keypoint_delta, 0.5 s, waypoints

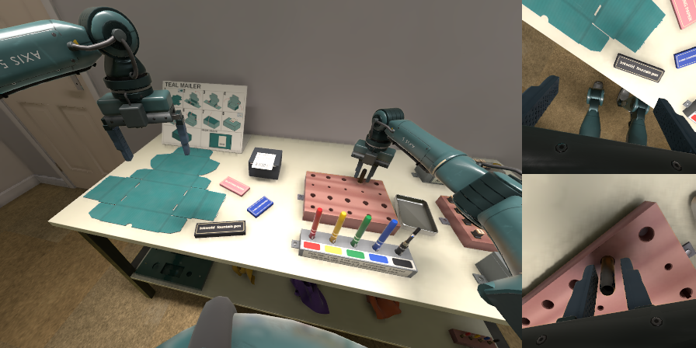R 356 439 517, 0 100 0, 80 0 -61, 28. L -226 232 357, 0 100 0, 98 0 19, 110. Base. Camera 512, 0 64 77, 100 0 0

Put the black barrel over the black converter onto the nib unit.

R501497501499499501499499501 L500500500 B500500500
